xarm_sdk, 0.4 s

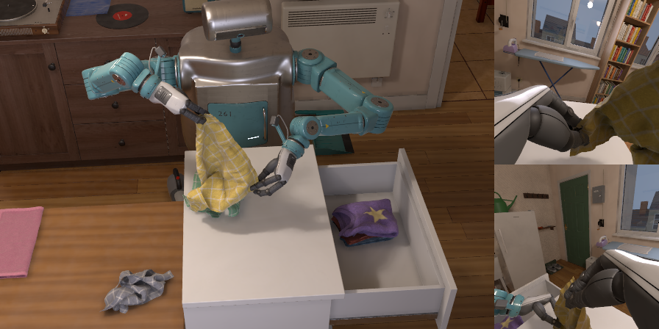R 566 -96 571, -20 70 -68, 92 38 12, 0, tips 13 42 126, 21 49 125, 4 52 126. L 609 34 346, 15 -81 -56, -98 -18 0, 0, tips 14 -39 125, 22 -48 125, 4 -49 125. Base. Camera 1986 -29 1600, -76 2 -65, 5 100 -2
right.set_servo_cartesian([566.0, -95.7, 570.7, 170.2, -46.3, 119.5])
right.set_gripper_position(0)
right.move_thumb(12.9, 42.1, 125.7)
right.move_index(21.3, 48.6, 125.1)
right.move_middle(3.7, 52.3, 125.8)
left.set_servo_cartesian([609.0, 33.7, 345.9, 179.5, -55.8, -79.2])
left.set_gripper_position(0)
left.move_thumb(14.1, -38.9, 125.3)
left.move_index(22.3, -48.4, 125.0)
left.move_middle(4.3, -48.9, 125.0)
base.move(0.0, 0.0, 0.0)

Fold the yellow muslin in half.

right.set_servo_cartesian([576.3, -101.3, 562.3, 170.3, -44.5, 113.0])
right.set_gripper_position(3)
right.move_thumb(16.1, 53.3, 122.6)
right.move_index(20.4, 42.6, 123.0)
right.move_middle(4.1, 48.7, 124.3)
left.set_servo_cartesian([613.1, 73.4, 378.4, 178.5, -48.6, -80.7])
left.set_gripper_position(4)
left.move_thumb(16.0, -55.6, 119.6)
left.move_index(20.3, -39.5, 121.0)
left.move_middle(4.0, -46.6, 123.4)
